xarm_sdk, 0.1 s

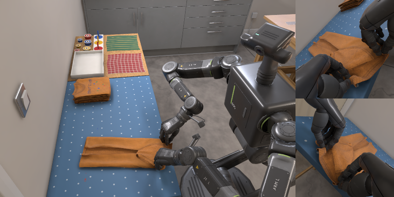R 391 -29 817, 16 10 -98, 95 26 18, 0, tips 15 40 125, 22 52 126, 5 55 125, -13 47 122, -27 49 110. L 433 83 816, 3 -14 -99, -81 57 -10, 0, tips 19 -47 121, 24 -60 126, 4 -53 123, -12 -51 121, -27 -53 110. Base. Camera 614 644 1714, -13 -74 -66, -99 16 2
right.set_servo_cartesian([390.7, -28.6, 816.8, 169.5, -3.2, 106.0])
right.set_gripper_position(0)
right.move_thumb(15.1, 40.3, 125.1)
right.move_index(22.1, 52.2, 126.2)
right.move_middle(4.5, 54.9, 125.4)
right.move_ring(-12.8, 47.2, 121.9)
right.move_little(-27.2, 48.6, 109.7)
left.set_servo_cartesian([432.5, 83.3, 816.4, -174.1, -5.6, -125.9])
left.set_gripper_position(0)
left.move_thumb(19.3, -47.5, 120.8)
left.move_index(23.9, -59.7, 126.3)
left.move_middle(4.0, -53.0, 123.4)
left.move_ring(-12.2, -51.1, 121.1)
left.move_little(-27.4, -53.2, 109.6)
base.move(0.0, 0.0, 0.0)

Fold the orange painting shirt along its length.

right.set_servo_cartesian([391.7, -28.7, 829.6, 169.9, -3.2, 106.0])
right.move_thumb(19.4, 75.9, 106.0)
right.move_index(18.7, 30.9, 116.3)
right.move_middle(4.9, 44.4, 120.5)
right.move_ring(-12.8, 47.7, 121.8)
right.move_little(-27.1, 48.6, 109.7)
left.set_servo_cartesian([433.5, 83.5, 828.8, -174.5, -5.6, -125.8])
left.move_thumb(19.7, -69.4, 108.7)
left.move_index(20.0, -39.1, 118.0)
left.move_middle(4.5, -47.3, 120.6)
left.move_ring(-12.2, -50.9, 121.1)
left.move_little(-27.3, -53.1, 109.6)
